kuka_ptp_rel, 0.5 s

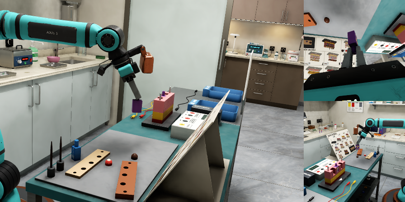R joints -22 -16 107 7 60 -15, 552 219 210, 40 27 -87, -57 82 -1, 12. Camera 1084 -755 480, -42 87 -25, 88 46 10

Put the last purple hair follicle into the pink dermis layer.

PTP_REL {A1 -10.23, A2 4.53, A3 -5.96, A4 1.61, A5 1.80, A6 -3.48}
GRIP(0.1)
